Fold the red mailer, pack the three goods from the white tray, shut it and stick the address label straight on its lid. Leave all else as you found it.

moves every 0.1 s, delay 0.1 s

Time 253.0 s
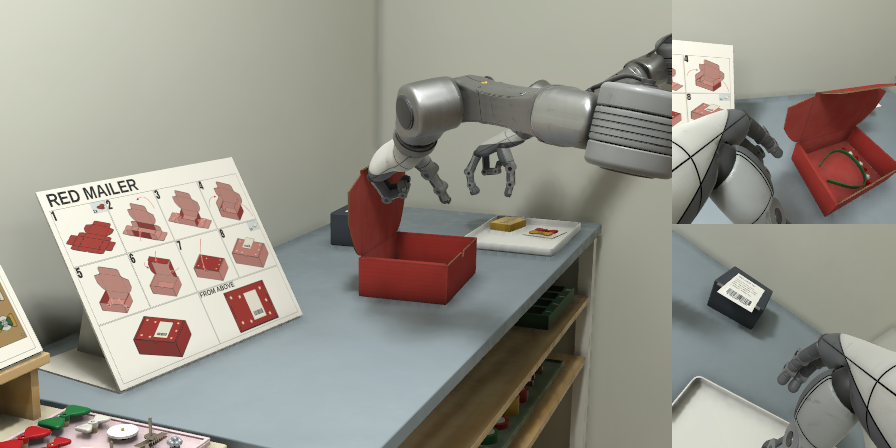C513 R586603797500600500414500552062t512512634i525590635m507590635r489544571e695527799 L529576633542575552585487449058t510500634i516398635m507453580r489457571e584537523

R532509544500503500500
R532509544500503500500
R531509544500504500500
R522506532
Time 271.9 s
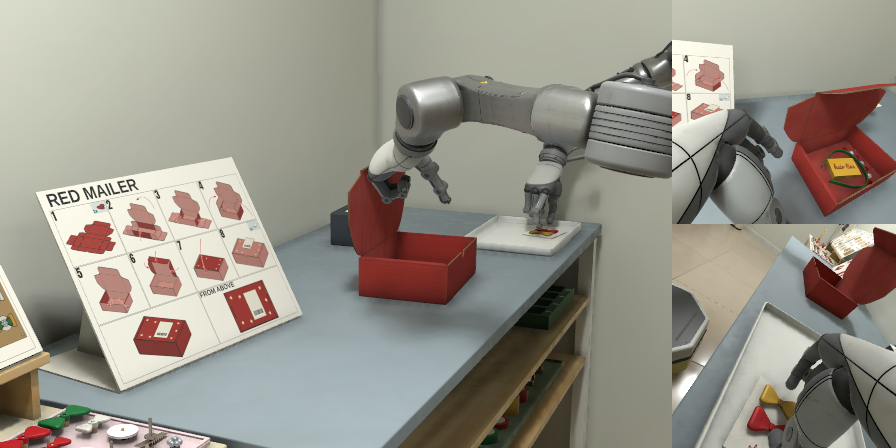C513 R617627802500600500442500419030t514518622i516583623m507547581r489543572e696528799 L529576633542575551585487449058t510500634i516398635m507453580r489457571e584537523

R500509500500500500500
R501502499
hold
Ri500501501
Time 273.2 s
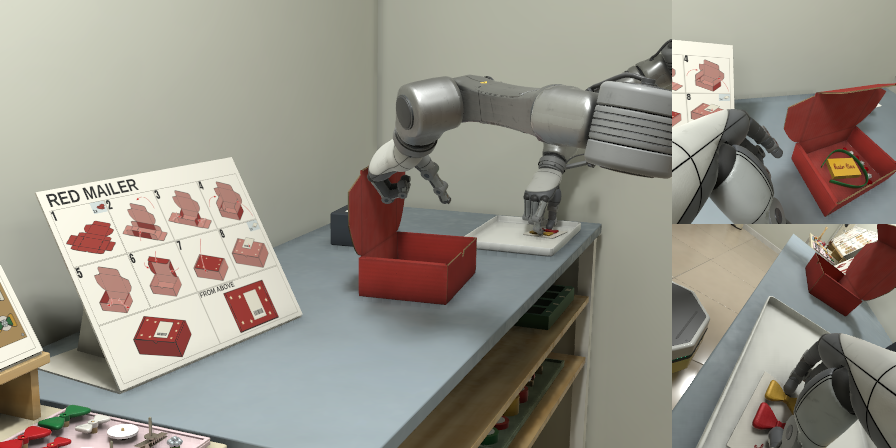C513 R617628802500600500442500419025t514519622i517573623m507547581r489543572e695528799 L529576633542575551585487449058t510500634i516398635m507453580r489457571e584537523

Ri501495500
Ri500495500
Rt501503500i500499500m500500499
Rt500507499i500497498m500500497r500500497
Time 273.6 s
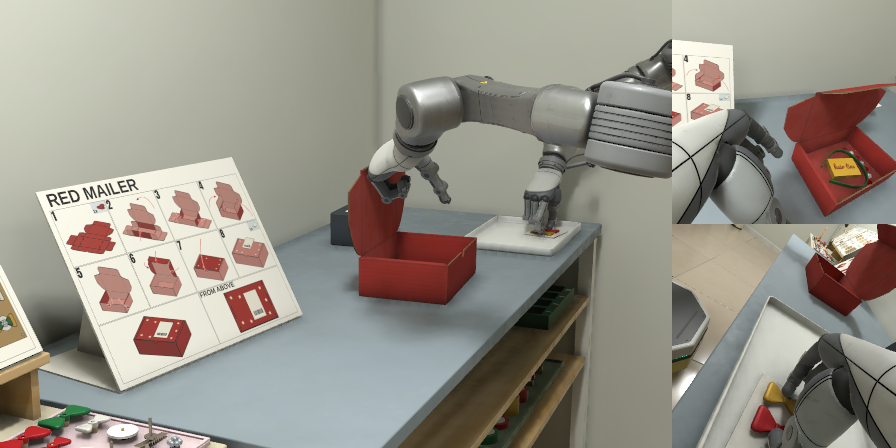C513 R617628802500600500441500419024t514518622i518570624m507547580r489543572e695528799 L529576633542575551585487449058t510500634i516398635m507453580r489457571e584537523

Rm500500496
Rt501507499i501495498r500500497
Rm500500497r500500497
Rt500506499m500500497r500500497
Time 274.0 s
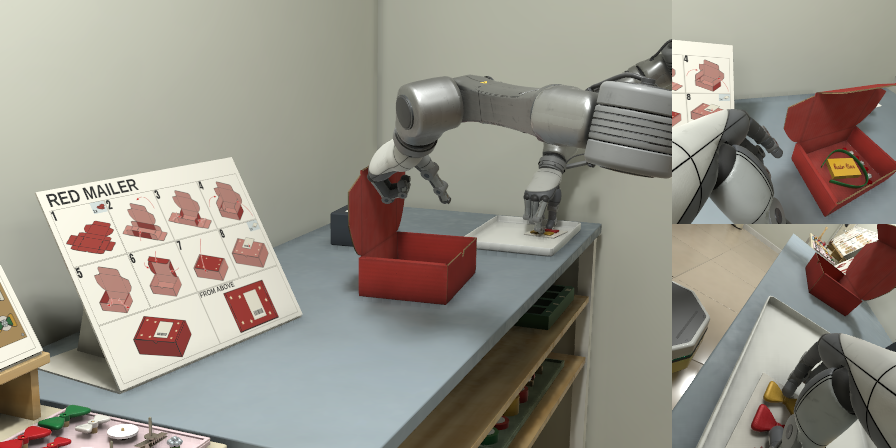C513 R617628802500600500441500419022t515521622i518570623m507547576r489544567e695528799 L529576633542575551585487449058t510500634i516398635m507453580r489457571e584537523

Rt500506499m500500497r500500497
Rt500506500m500500497r500501497
hold
Rt500505499m500501498r500501498
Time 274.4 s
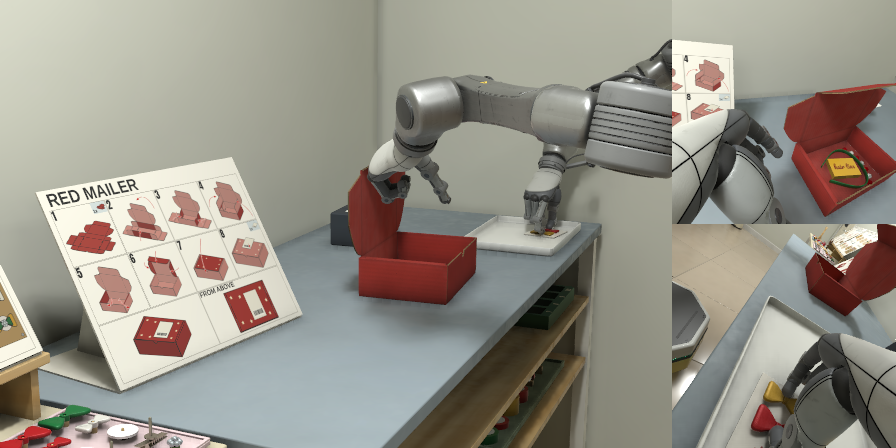C513 R617628802500600500441500419022t515521622i518570623m507548572r489545564e695528799 L529576633542575551585487449058t510500634i516398635m507453580r489457571e584537523

hold
hold
R500494499t500505499r500501500
R500487499t500505499r500500501
R500479499500499500500t500506499m500499501
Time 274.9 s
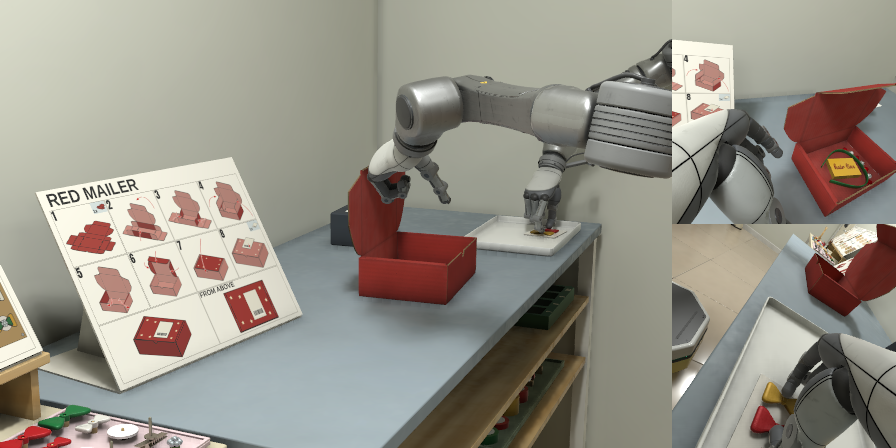C513 R616625802500600500442500419021t515521622i519569623m507548571r489545564e696528799 L529576633542575551585487449058t510500634i516398635m507453580r489457571e584537523

R500473499t500507499i500495498
R501466500t500507499i500494498m500499500
R500462500t500506500i500495499m500501498r500501498
R501474499t500505499
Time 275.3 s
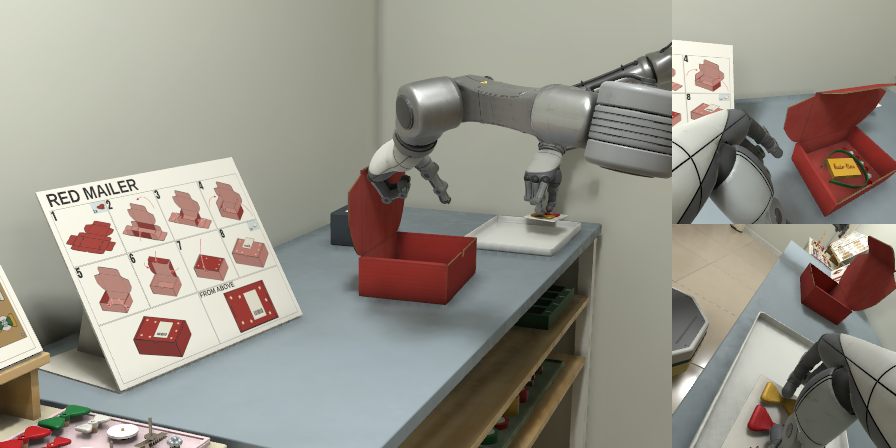C513 R616612802500600500442500418020t515522622i518569624m507548571r489545563e701526797 L529576633542575551585487449058t510500634i516398635m507453580r489457571e584537523

Rt500506499i501494498m500501498r500501498
Rt500507498i501493497m500500498r500501498
Rt500504499i501496498
Rt500504499r500500499
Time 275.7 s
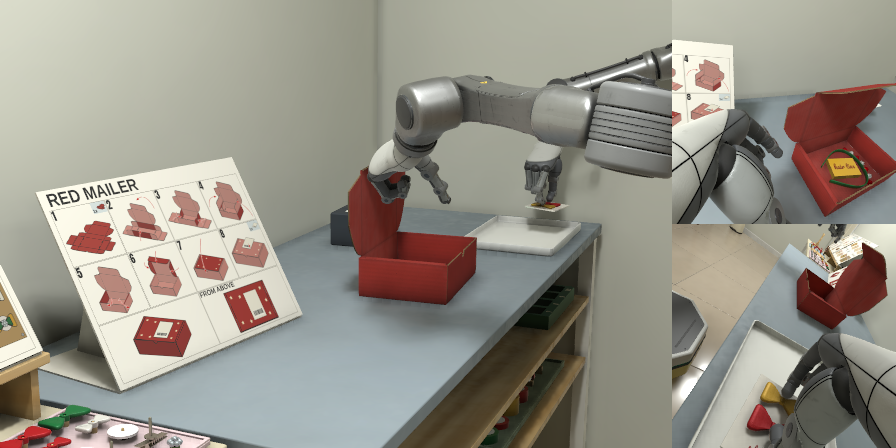C513 R616611802500600500442500418020t515522622i518569624m507548569r489546561e702525797 L529576633542575551585487449058t510500634i516398635m507453580r489457571e584537523

Rt500504499m500500501r500499501
R492495492500504500500t500504499
R475489481500510500500
R462485471500514500500
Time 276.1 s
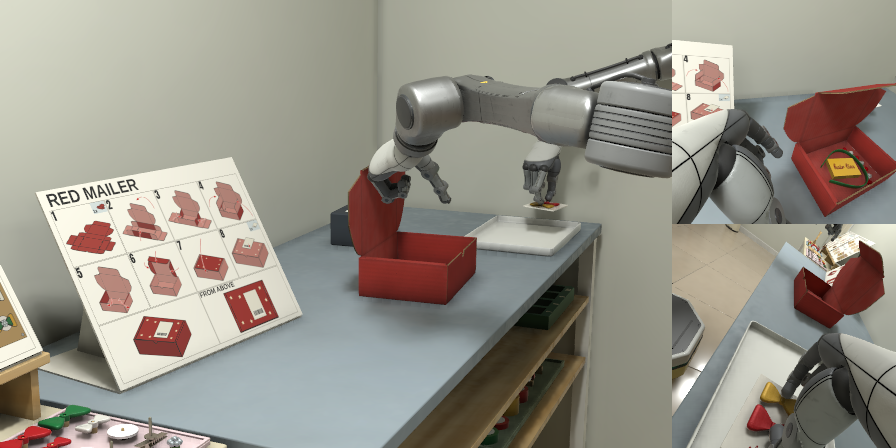C513 R612609799500600500437500422020t515522622i518569623m507548570r489545562e701525797 L529576633542575551585487449058t510500634i516398635m507453580r489457571e584537523

R458484467500515500500t500505499i501495498
R458483467501515501500t500506499i501494498m500500499r500501499
R459483468501516501500t500508498i501493497
R458483467500516501500t500509499i501492497m500500498
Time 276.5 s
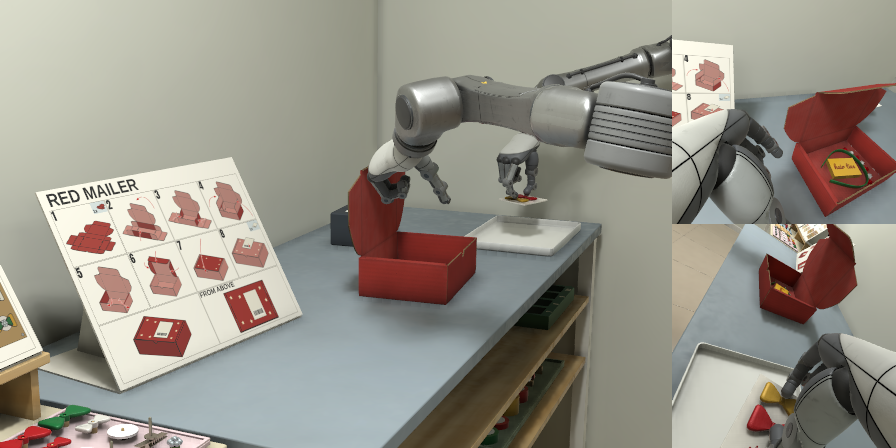C513 R595603786501600500422501438020t515522622i518569623m507548569r489546561e695525798 L529576633542575551585487449058t510500634i516398635m507453580r489457571e584537523

R458483467500516501500t500510498i501491496r500500499e472494502
R459483466500516502500t500510498e469493501
R460484465500516502500t500511497i502489496e467493500
R463487463500517501500t500511497m500501500
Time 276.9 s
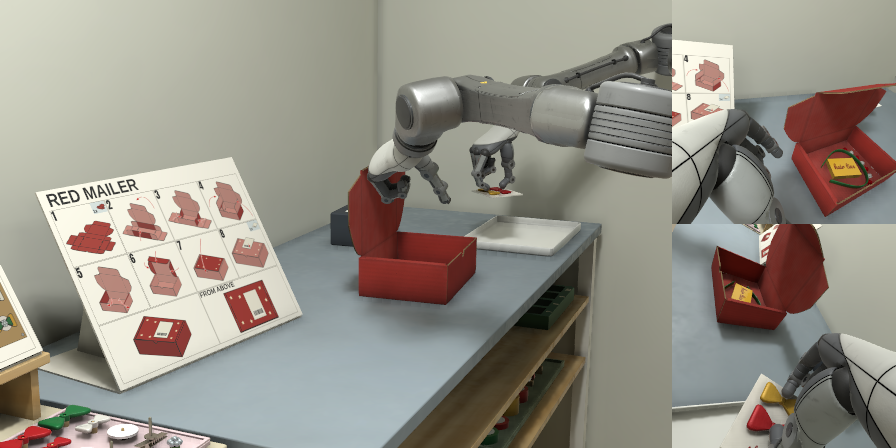C513 R576596771501600500409501460020t515522622i518569624m507548568r489546560e683522799 L529576633542575551585487449058t510500634i516398635m507453580r489457571e584537523

R465490461500517501500t500511498
R469493457500518502500t500511498
R473497454501519502500t500511498
R476499451501519501500t500511498
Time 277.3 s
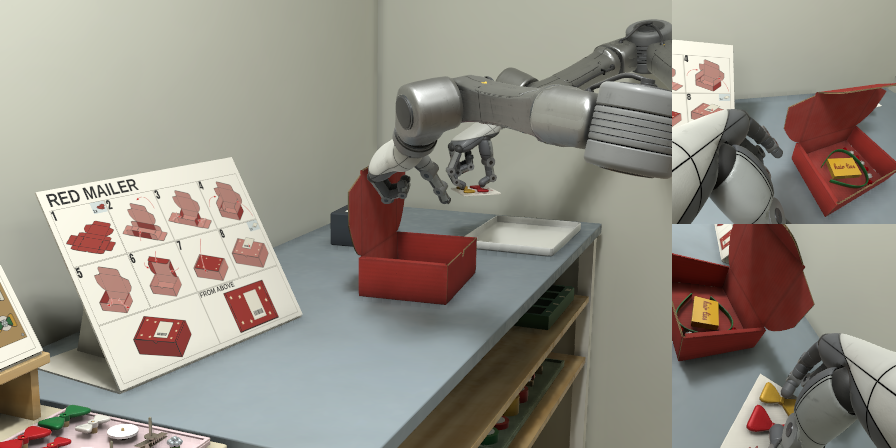C513 R563594753501600500401501485020t515522623i519569624m507549568r489546560e667522798 L529576633542575551585487449058t510500634i516398635m507453580r489457571e584537523

R477501449500519501500t500511498
R478502449500519501500t500511497e443504486
R478502449500520501500t500511497e439502480
R479501450500519501500t500511497e438501474
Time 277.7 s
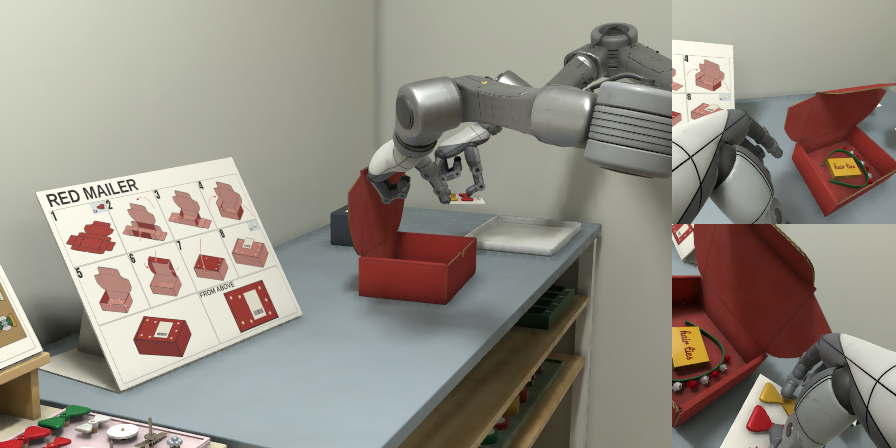C513 R554595732501600500401501512020t515522623i519569624m507549568r489546560e644523792 L529576633542575551585487449058t510500634i516398635m507453580r489457571e584537523

R480502452500518501500t500511498e440500469
R480503454500515501500t500511498
R480505457500512501500t500511497
R481507459500507501500t500511497
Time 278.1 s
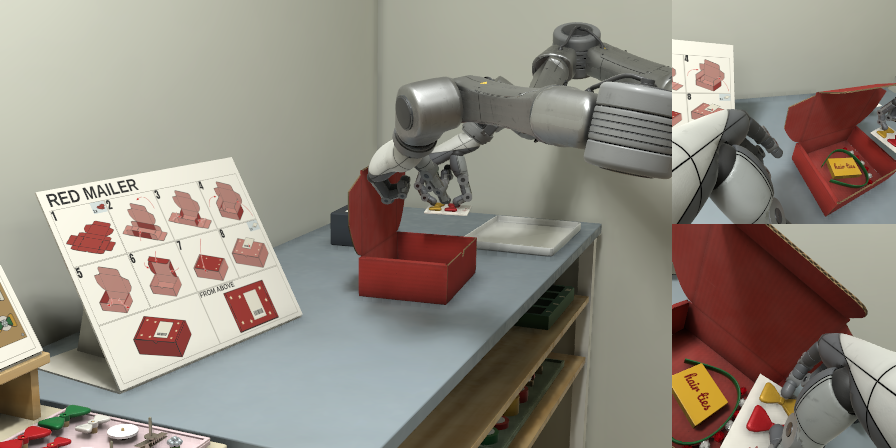C513 R545597713500600499405500532020t515522623i519569624m507549568r489546560e622523779 L529576632542575551585487449058t510500634i516398635m507453580r489457571e584537523

R482510462501504500500t500511497
R483513466t500511498e466508469
R485514471t500509498i501491496e472510473
R489519479t500508498i501492497e480514482
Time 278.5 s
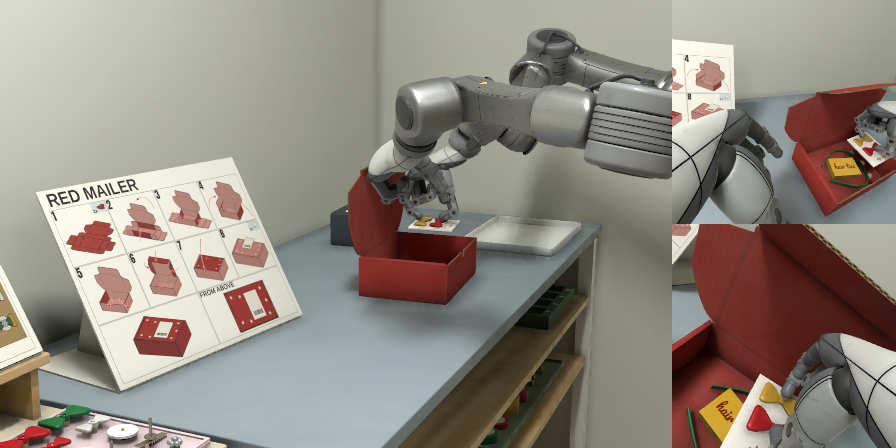C513 R538603700501600501406501534020t515522623i518569624m507549568r489546560e608527767 L529576632542575552585487449058t510500634i516398635m507453580r489457571e584537523

R494526489t500509497i501491496e486520490
R498531497t500508498i501492497e491524497
R500533500t500507498i501493497e493525499
R500530501t500505499i501495498e494524499
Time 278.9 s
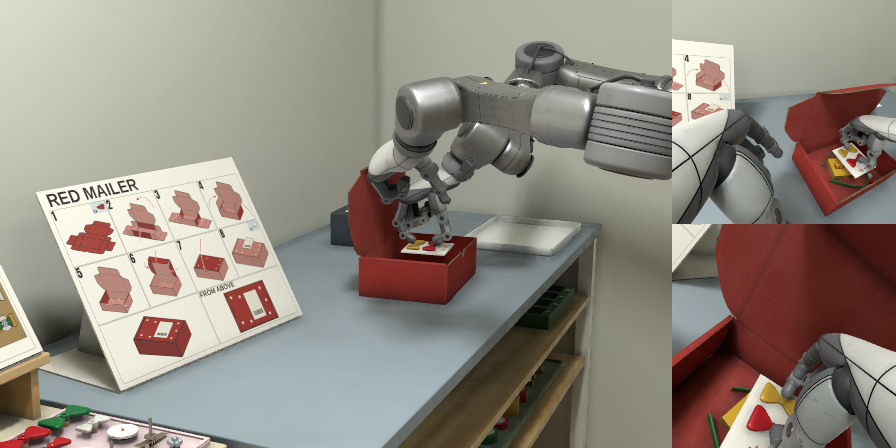C513 R537616698501600500406501534021t515522622i518569624m507549568r489546560e603535764 L529576633542575552585487449058t510500634i516398635m507453580r489457571e584537523

R501524501t500505499m500499501r500500501e496520500
R501518501t499505499m500499502e497514499
R501515501t499505499r500500502e498512500
R501510500t499505499e498509499
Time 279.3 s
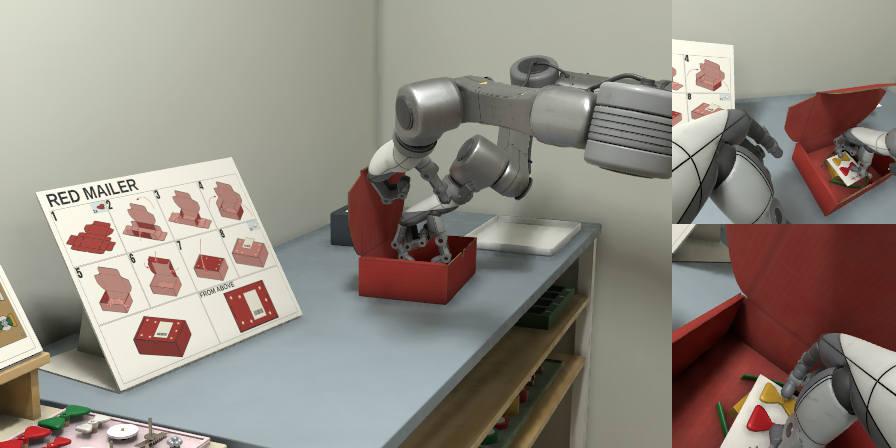C513 R536623698501600500406500534020t515522622i518569624m507548569r489546561e602541763 L529576632542575552585487449058t510500634i516398635m507453580r489457571e584537523

R501504500t499505499m500500501r500499501e499505500
Rt499507499e499503499
Rt500508499i501494498m500500499r500500499
Rt500509499i501493498
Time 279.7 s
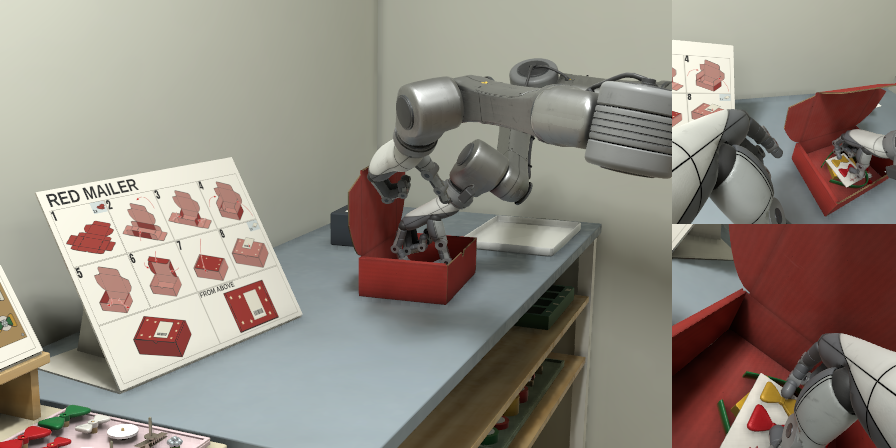C513 R536623698500600500406500534021t515521622i519568623m507548570r489546562e601542763 L529576632542575552585487449058t510500634i516398635m507453580r489457571e584537523

R501499501t500510499m500501498r500501498
Rt500510498
Rt500510498i501492497
R501500500t500509498
R501499501t500509498
Rt500509498
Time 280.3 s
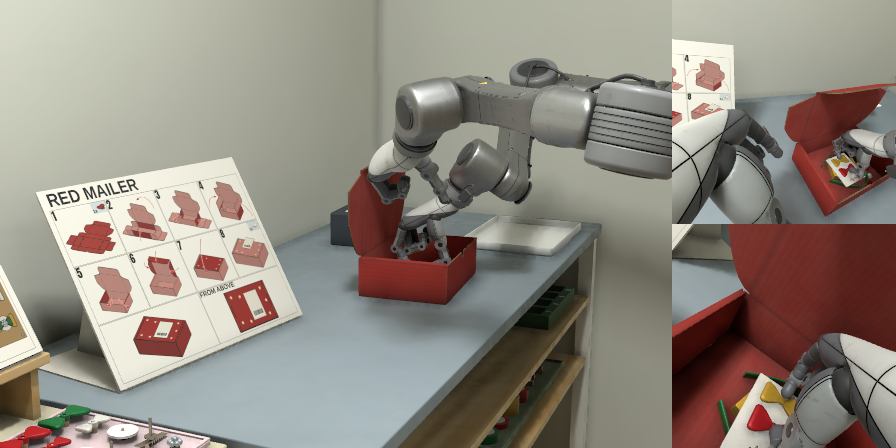C513 R536623698500600500406500534021t515522622i518569624m507549568r489546560e602542763 L529576632542575552585487449058t510500634i516398635m507453580r489457571e584537523

Rt500509498
Rt500509498m500500499
Rt500507499i501494498 Lt500499500i500502500
R502501500t500502500i500498500m500499500 Lt501496500i500506500
R502503500t500499500i500501500m500500501 Lt501493500i500509498
Lt502490496i500511494
Rt500498500i500502500 Lt502490493i500510491
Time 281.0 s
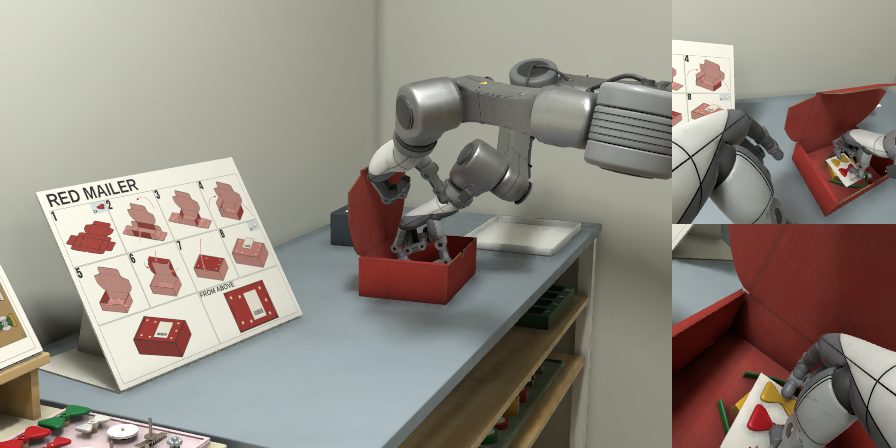C513 R536623698500600500406500534021t515521622i518569623m507549568r489546560e602542763 L529576632542575552585487449049t511495634i516406634m507453580r489457571e584537523

Lt502490490i500510490
Rt499495501i499504500 Lt502491491i500504495
Rt498491505i498511500m500499504r500499504 Lt501496495i500504497
Rt498491505i498512500m500499506r500497507 Lt500498497i500502499
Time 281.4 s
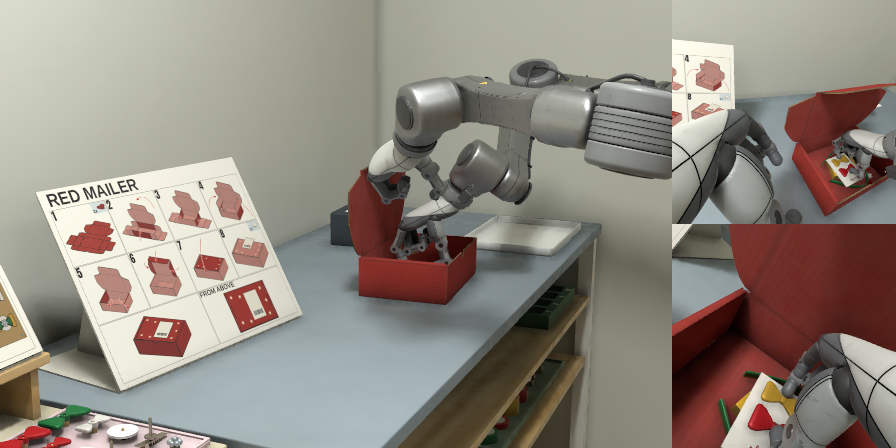C513 R536623698500600500406500534025t515520622i517574623m507549569r489546561e602542763 L529576632542575552585487449030t514481623i516417624m507453580r489457571e584537523

Rt498490505m500500506r500497507
Rt499496502m500500506r500499506 Lt500499500
Rt500498501m500499505r500500504 Lt500497500
Rt501503498m500499505r500500504 Lt500498501i501504499m500500499r500500499
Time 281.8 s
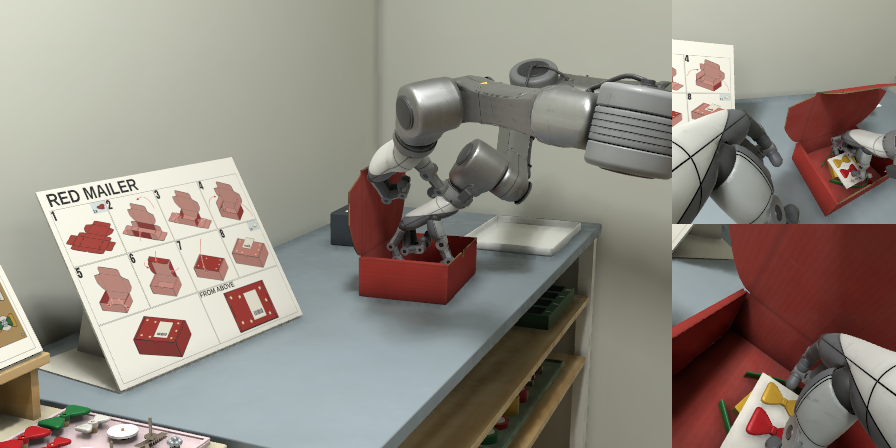C513 R536623698501600500406501534037t513513626i516583623m507548576r489544569e602542763 L529576632542575552585487449029t514481622i517419623m507453580r489457571e584537523

Rt501506498i500498500r500500502 Lt500499500i500501500m499500500r500499500
Rt501509498i501495499m500500499r500500499 Lt500499500i500502500m499500500r500499500
Rt501508499i501494499m500500496r500500497 Lt500496499i500504499m500500498r500500499
Rt500507499i501493498r500500497 Lt500499500i500499500m501500500r500501500
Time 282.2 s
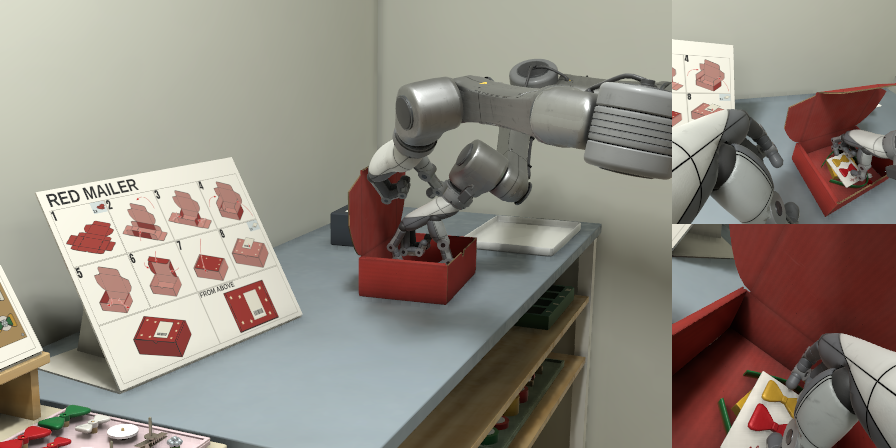C513 R536624698501600500406501534030t514518624i517582624m507547578r489544570e602542763 L529576632542575552585487449025t515479622i517422623m506453580r489456571e584537523

Rt500507499i501492498m500500497r500500497
Rt500507499m500500497r500500497 Lr500500501
Rt500507499m500500497r500500497
R501497500t500506499m500500497r500501497
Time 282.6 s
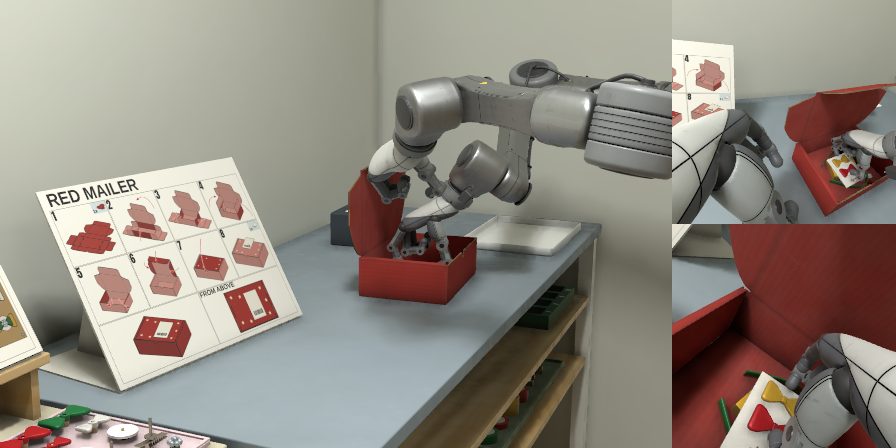C513 R536624698501600500406500534030t514518624i516582623m507547574r489544566e602542763 L529576632542575552585487449026t515479622i517420623m507453580r489457571e584537523

R501488500t500505500i501494499m500500497r500501497
R502475501t500505500m500500497r500501497
R504461503t500504500i500496499m500501497r500501498e508474505
R507452507499500501500t500497499i499505501m500500507r500499506e513468508 L500498502500498500500
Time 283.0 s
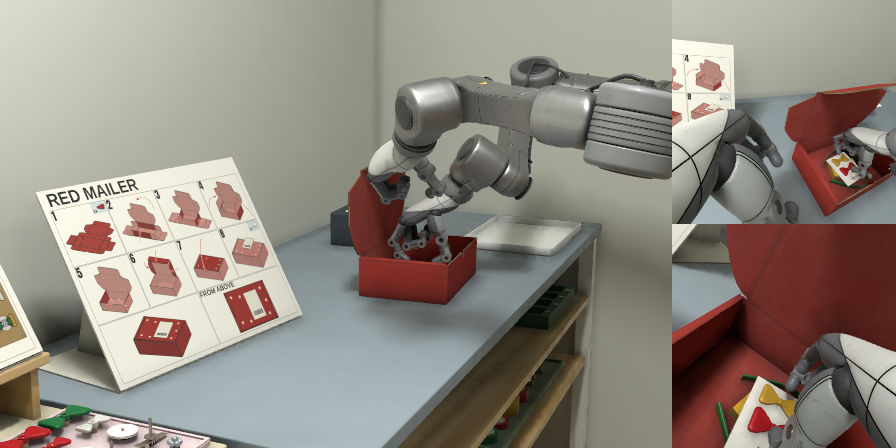C513 R537615698500600500406500534023t515522624i517577622m507548570r489545562e603536764 L529576632542575552585487449026t515479622i517420623m507453580r489456571e584537523

R510451515497501501500m500501508r500500507e521469516 L494497508502492501500
R514456524495501501500m500500507r500499506e529476524 L489496514505486502500
R519465537492502503500m500500504r500500504e542486537 L487495517507482502500
R523473546489503504500e553494544 L487495518507481502500
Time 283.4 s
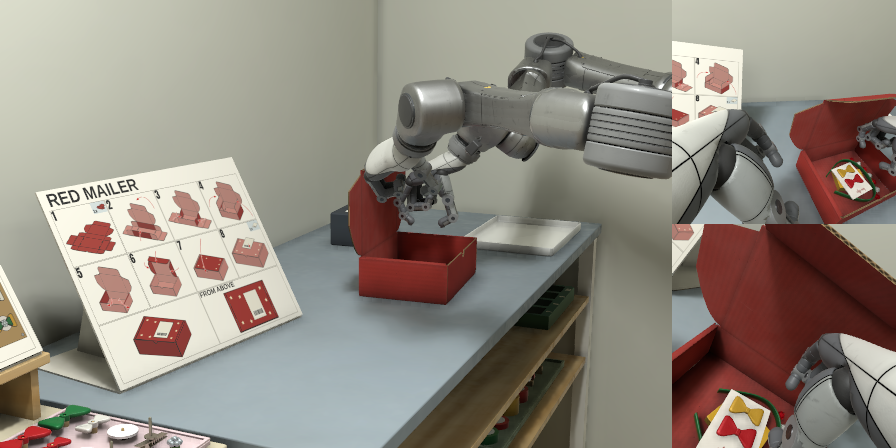C513 R542597707497600493406499535030t514519623i516582624m507548578r489544570e616526775 L524575637531572562593491464026t515479622i517420623m507453580r489456571e584537523

R525477551488503505500e561497544 L487495518507482503500
R524478550488503505500 L487495518507482503500
R521478546488504505500 L487496517507482502500
R518480541488505505500 L486496518507481502500
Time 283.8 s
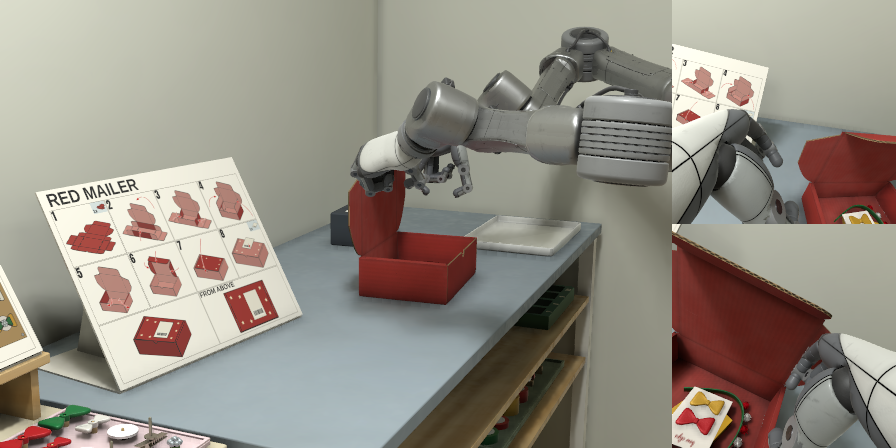C513 R551588727489597477408499540030t514519623i516582624m507547580r489544571e642525792 L517573644512567573599496488026t515479622i517420623m507453580r489456571e580543525

R511481536487507507500 L486496518507481502500
R504483532486510509500 L486496518508481503500
R496482529483515513500 L486495519508481503500
R491482526481518515500 L487495517507483502500
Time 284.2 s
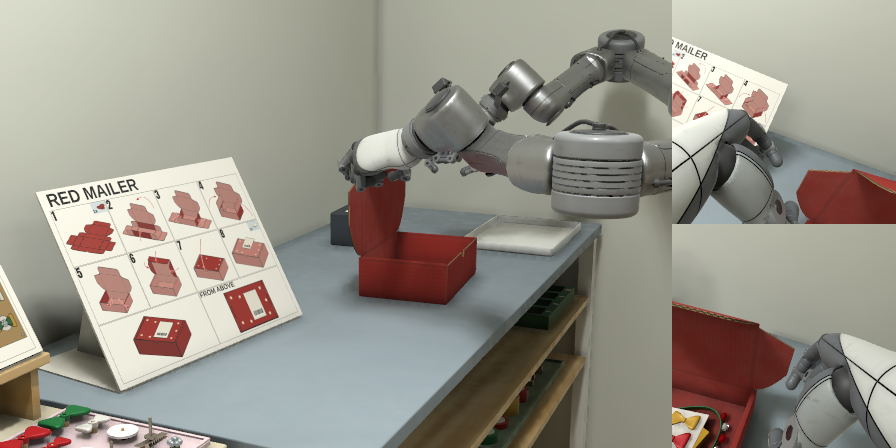C513 R552581738476590463414497550030t514519623i516582624m507547580r489544571e660528799 L511571651493561579599499510026t515479622i517420623m507453580r489456571e572555533

R488484522480518515500 L492497511504489501500
R487485518481518515500 Le494503508
R487485516482518515500e504517504
R488486515484516514500e499516502
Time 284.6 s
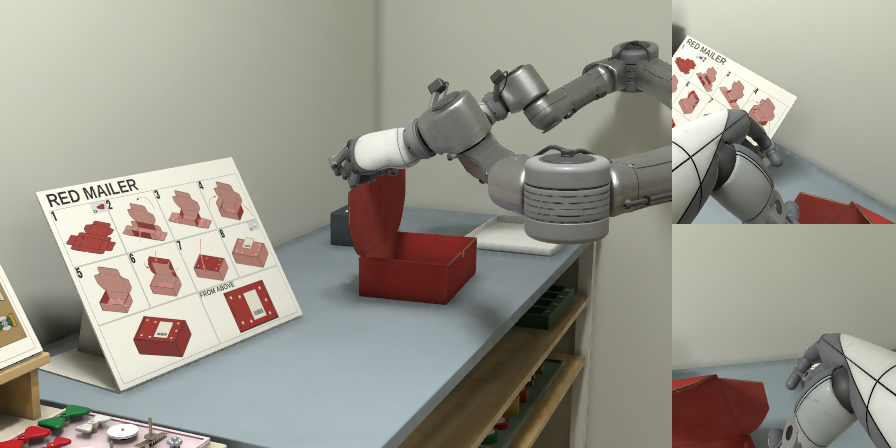C513 R546574747448570451430498571030t514519623i516582624m507547580r489544571e666535801 L507570655482557580597499523026t515479622i517420623m507453580r489456571e569558537

R492491509490510510500
hold
R499499499499501501500
hold
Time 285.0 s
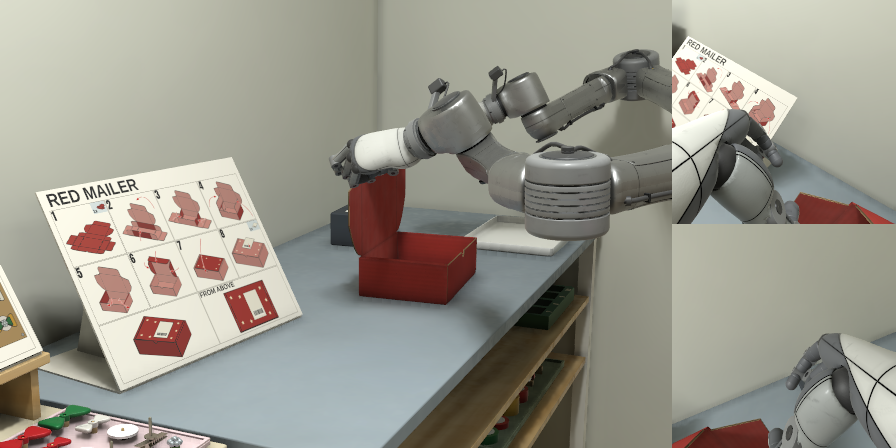C513 R542570750435557450439500580030t514519623i516582624m507547580r489544571e666537802 L507570655482557580597499523026t515479622i517420623m507453580r489456571e569558537

R501500499
hold
hold
hold
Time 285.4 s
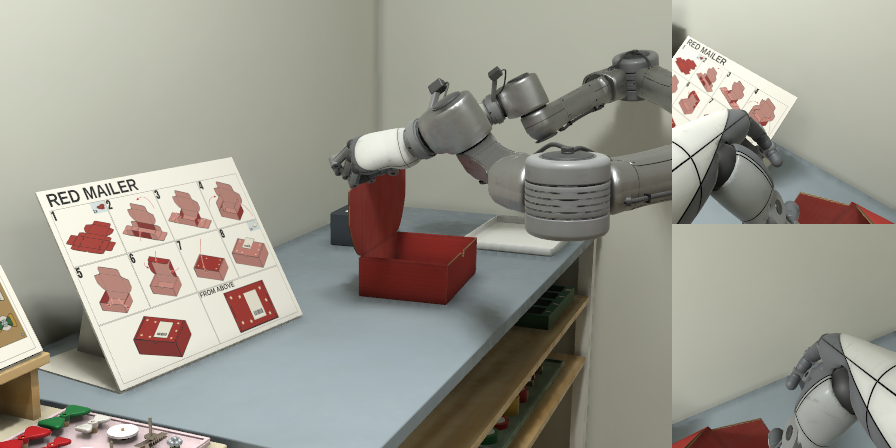C513 R542571750435557450439500580030t514519623i516582624m507547580r489544571e666537802 L507570655482557580597499523026t515479622i517420623m507453580r489456571e569558537

L500499500
hold
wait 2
R488510489 L495509512
R475519479500501500500 L489519525500501501500
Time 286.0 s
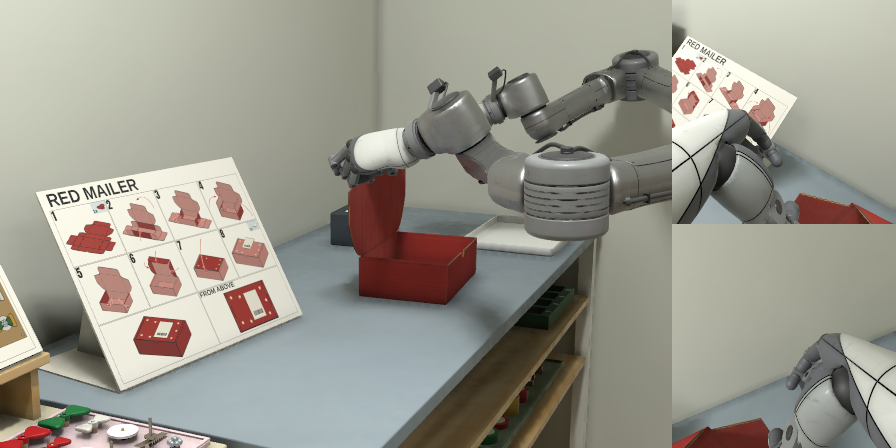C513 R541572749435557450439500580030t514519623i516582624m507547580r489544571e663539801 L507571656482557580597499523026t515479622i517420623m507453580r489456571e567559539

R469524477 L487524531
R474520481e464517492 L490520527
R482516484 L496515523
R486511486 L499512520
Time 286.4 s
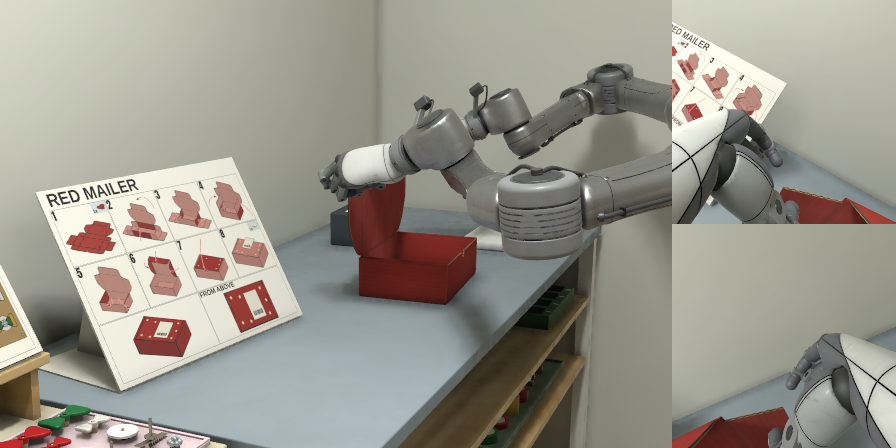C513 R530581741435558451440501580030t514519623i516582624m507547580r489544571e648546798 L502580668482557580598500522026t515479622i517420623m507453580r489456571e561568549

R491507491 L499507512
hold
hold
Lm499500501
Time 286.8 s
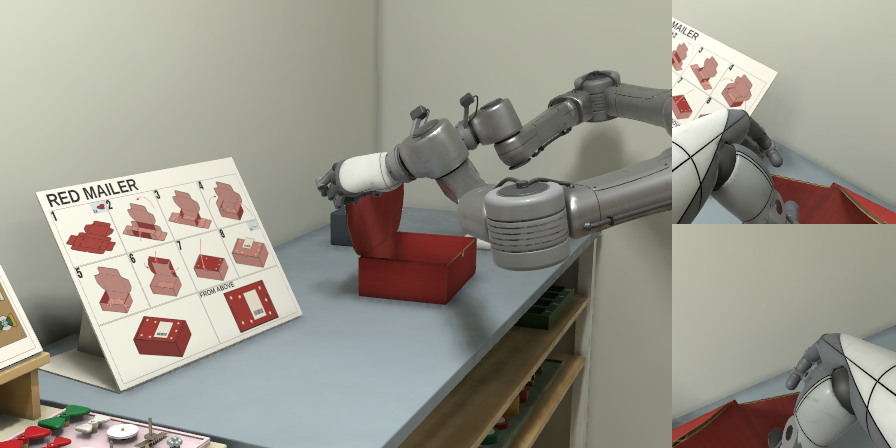C513 R527583739435558451440500580030t514519623i516582624m507547580r489544571e645549797 L501582671482557580598500522026t515479622i517420623m507453580r489456571e560571553

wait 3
R501499500
Lm501500500
hold
hold
Rt501503500i501496500 Lt500497500i500503500
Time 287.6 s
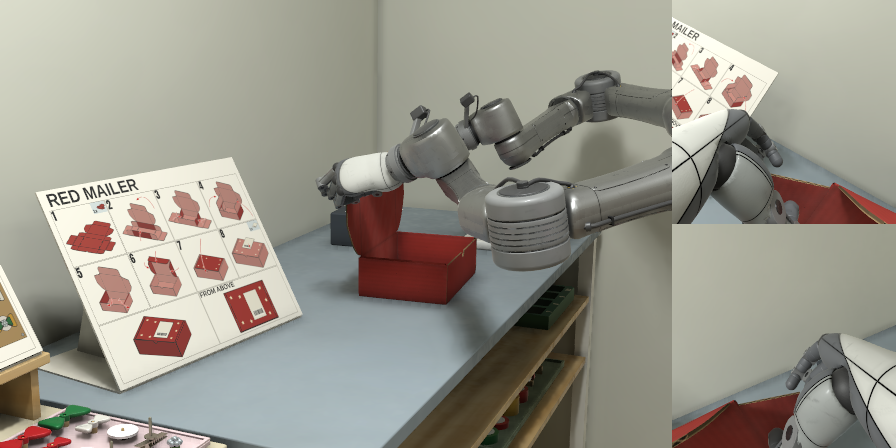C513 R527583739435557451440500580030t514519623i516582624m507547580r489544571e645549797 L501582671482557580598500522026t515478622i517420623m507453580r489456571e560571553

Rt501505500i501495500 Lt501495500i501504500
Ri501495500 Li501504500
Ri500495500 Lt501495500i501504501
Rt500502500i500495500 Lt501495500i500504501
Rt501504500i501495500 Lt501495500i500505500
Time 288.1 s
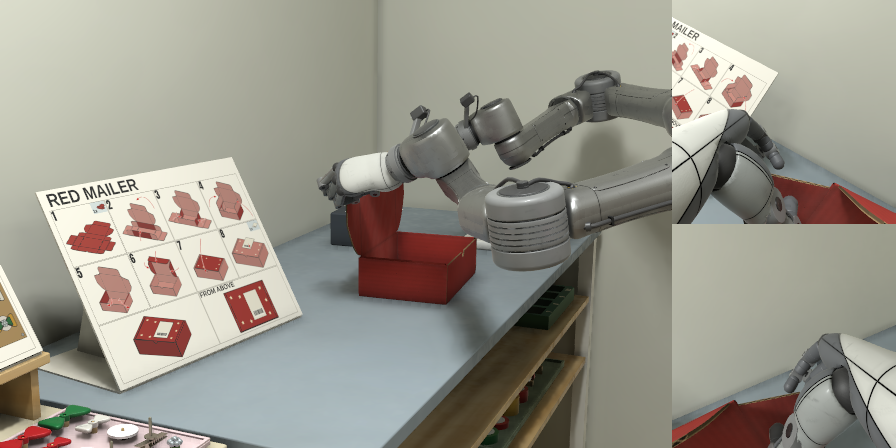C513 R527583739435557451440500580021t515524623i517575624m507547580r489544571e645549797 L501582671482557580598500522016t516472622i518426624m507453580r489456571e560571553

Rt501505500i501495500 Lt501495500i500505500
Rt501505500i501495500 Lt501495500i501506500
Rt501505500i500495500 Lt501495500i501505500
Rt501505500i500495500 Lt501495500i501505500
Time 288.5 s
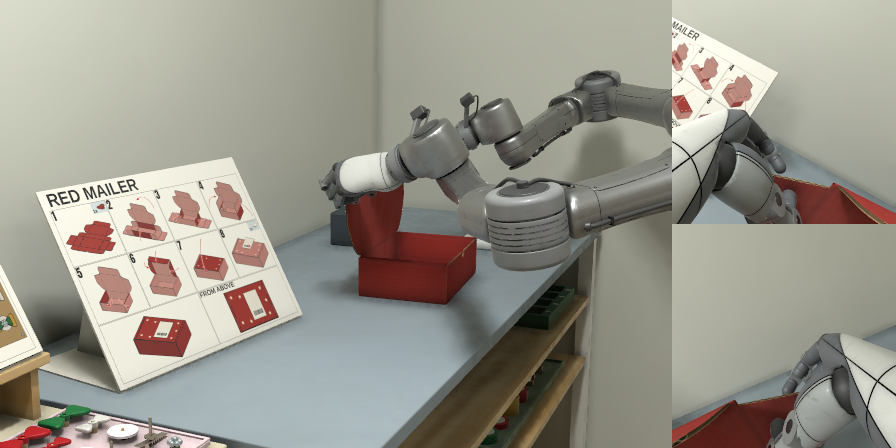C513 R527583739435557451440500580012t516529623i518569624m507547580r489544571e645549797 L501582671482557580598500522007t517466622i518432624m507453580r489456571e560571553

Rt501505500i500495500 Lt500499500i500505500
Rt501505500i501495500 Lt500501500i500505500
Rt501505500i501495500 Li501505500
Rt501505500i501495500 Li501506500
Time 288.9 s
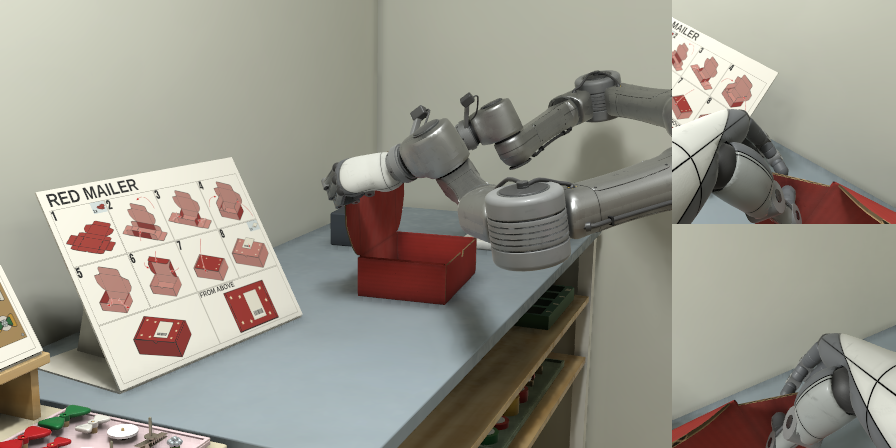C513 R527583739435557451440500580004t517535622i519564624m507547580r489544571e645549797 L501582671482557580598500522004t517465622i519437624m507453580r489456571e560571553

Rt501505500i500495500 Li501505500
Rt501505500i500495500 Li500505500
Rt500501500i500495500 Lt500496499i500503498m499500499r500500499
Rt501504498i501496497r500500499 Lt500499500i500502500m499500500r500501500
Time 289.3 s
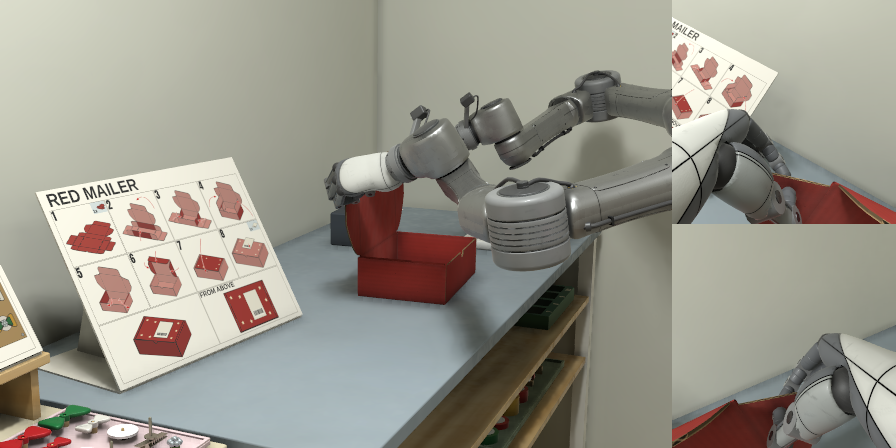C513 R527583739435557451440500580000t518539623i519560625m507547580r489544571e645549797 L501582671482557580598500522001t517465622i520443624m507453580r489456571e560571553

Rt501509496i502492495m500500497r500500497 Lt501496500i500501500r500501500
Rt501513495i502490493 Lt500497499i501504498
Rt501512495m500500497r500500497 Lt501493497i502508495m500500497r500500497
Rt501512496i502490495m500500497r500500497 Lt501489496i503512493
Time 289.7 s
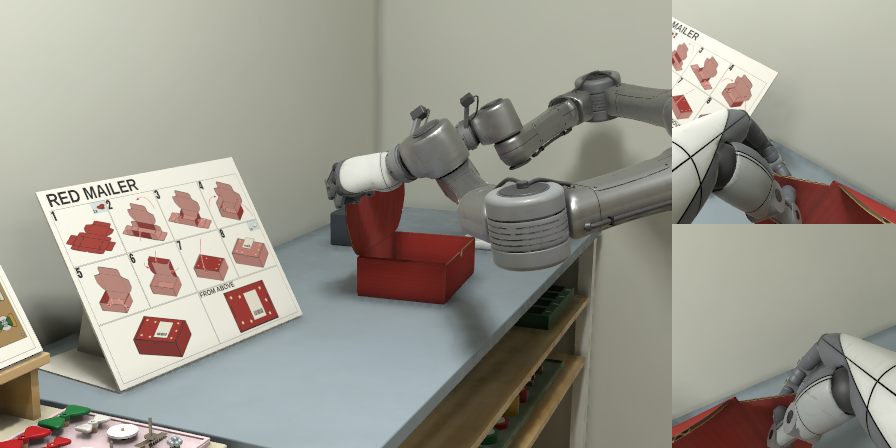C513 R527583739435557451440500580000t518540622i519558623m507547577r489544568e645549797 L501582671482557580598500522000t517463622i520445623m506453580r489457571e560571553

R505499497500504500500t501512496m500500497r500500497 L506499498500496500500t501490496m500500496r500500497
R513499493500510500500t501512496m500500497r500500497e491513497 L515499496500490500500t501489497m500500497r500500497e498504506
R518498487500515500500t501511496m500500497r500501497e485521494 L522499497500485500500t501489497m500500497r500500497e496508512
R518499483500516501500t501510496i501489494m500500497r500501497e477526490 L525499502500484500500t501489497i502509495m500500497r500500497e493510520
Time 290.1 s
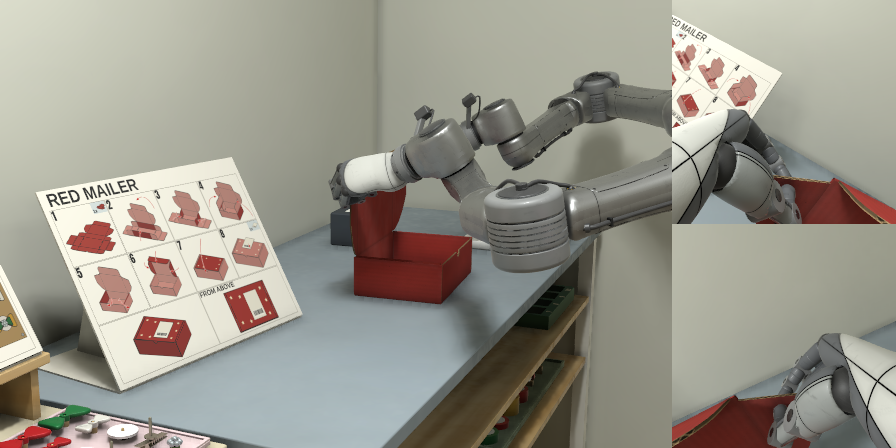C513 R530583737431558456447501585000t518542622i521558624m507547574r489544565e643553797 L505582670475557579595500530000t517463622i520446623m507453576r489457567e560572554

R513500479500514501500e471528486 L524500508500486499500t501490497m500500497r500499497e490509528
R508500475500512500500t500509496m500500497r500501497e467530482 L522499513500488499500t500491497m500500497r500499497
R504499475500510501500e467533479 L518499516502490501500t500493497m500500497r500499497
R500499478499508505500e473535479 L514499517504493503500e494517530
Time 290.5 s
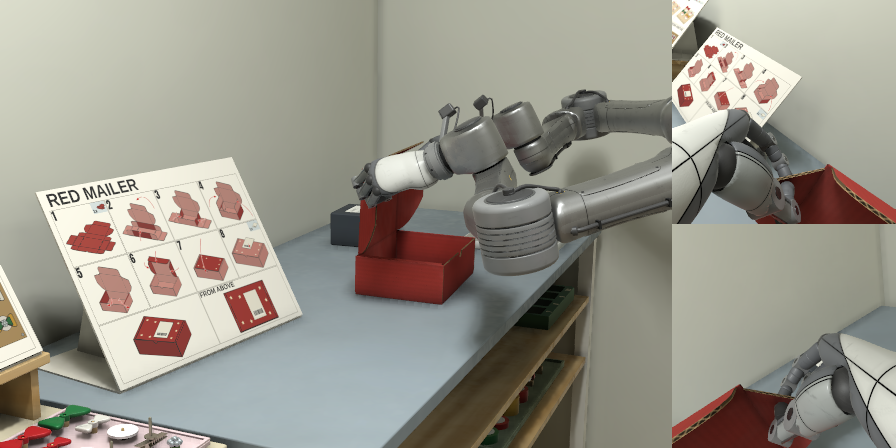C513 R535583730423557472466500594000t519543622i522559624m507547570r489546561e632564791 L513582673459556572587499550000t518460622i522444624m507453571r489456563e556576564

R497499480498506508500t501508496m500501498r500501499e478538480 L512500517506495504500t500493497i500512494m500500497r500499498e500530529
R496500480498505509500e480539478 L511500517507495504500e503536530
R503503480498503508500e487542479 L515503513507496504500e509541525
R516509481498501507500t501509495e500548483 L524510505506499504500t501489495i503516492m500498499r500498499e516547515
